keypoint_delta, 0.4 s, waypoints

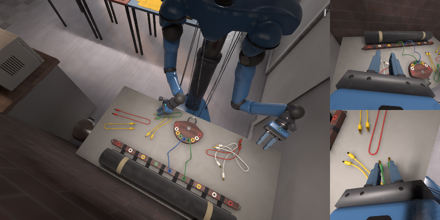R -58 1017 465, -64 76 -9, -3 8 100, 27. L 485 774 168, -65 42 -63, -70 0 71, 27. Base. Camera 1080, -1 90 43, 100 1 0

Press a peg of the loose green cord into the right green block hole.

R503513505486490509483482509 L500500500 B500500500
